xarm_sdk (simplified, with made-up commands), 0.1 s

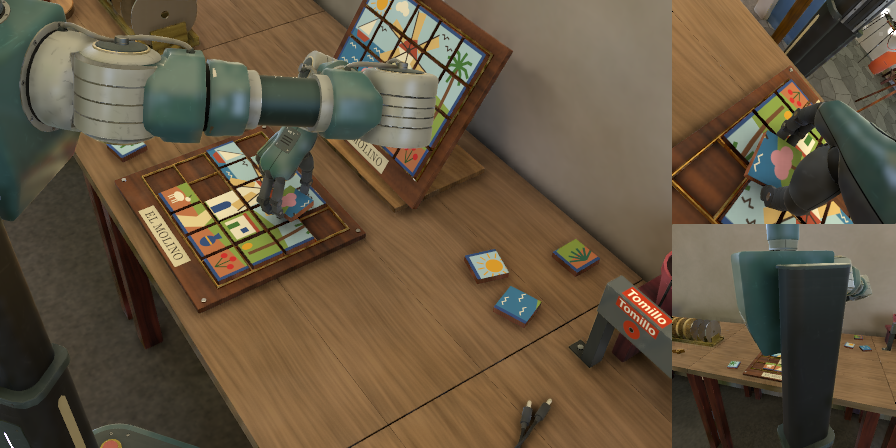R 368 -240 888, 1 1 -100, -92 39 0, 53, tips 15 12 124, 24 79 125, 7 80 125, -10 43 56, -22 42 51. Base. Camera -566 -640 1848, 67 23 -71, 33 -95 1
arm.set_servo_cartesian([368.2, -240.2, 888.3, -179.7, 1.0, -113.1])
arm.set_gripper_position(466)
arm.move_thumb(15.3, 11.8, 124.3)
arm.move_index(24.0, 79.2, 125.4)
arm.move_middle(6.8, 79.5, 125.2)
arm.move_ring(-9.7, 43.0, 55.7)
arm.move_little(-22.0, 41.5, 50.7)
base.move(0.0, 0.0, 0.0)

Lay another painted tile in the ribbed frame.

arm.set_servo_cartesian([377.2, -189.5, 888.6, -180.2, 0.8, -91.4])
arm.set_gripper_position(334)
arm.move_thumb(16.0, 25.0, 123.2)
arm.move_index(22.7, 72.4, 124.6)
arm.move_middle(6.5, 72.3, 123.6)
arm.move_ring(-9.9, 42.5, 55.8)
arm.move_little(-21.5, 41.2, 51.0)
base.move(0.0, -0.1, 0.0)
